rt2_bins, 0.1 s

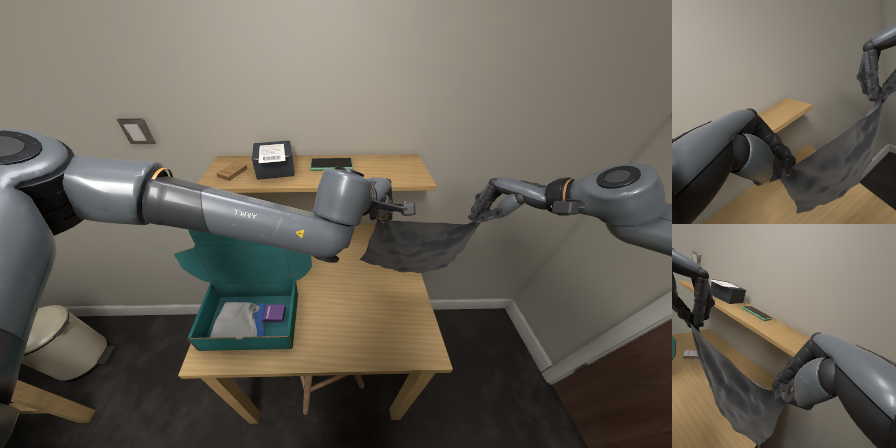R 565 -316 1167, 15 37 -92, 92 28 26, 0, tips 16 40 124, 24 49 124, 6 52 127, -13 48 121. L 561 -110 1169, 18 -32 -93, -94 22 -26, 0, tips 13 -41 124, 24 -49 125, 6 -51 125, -13 -47 121. Base. Head 0 42. Camera 134 0 1531, 74 0 -67, 0 -100 0

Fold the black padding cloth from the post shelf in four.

0 125 128 126 128 130 128 255 128 128 128 128 128 128 128 128 128 128 128 128 125 128 125 128 129 128 255 128 128 128 128 128 128 128 128 128 128 128 128 128 128 128 128 128
